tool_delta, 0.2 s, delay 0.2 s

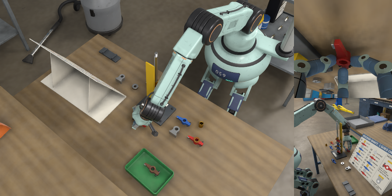R -65 1136 726, -27 87 40, -96 -24 -12, 18, tips 0 -21 146, 16 12 146, -9 5 142. Base. Camera 1171, -2 80 60, 100 2 0

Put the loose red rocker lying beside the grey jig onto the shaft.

R524487470479512456485t500508497i494491496m501500500 B500500500
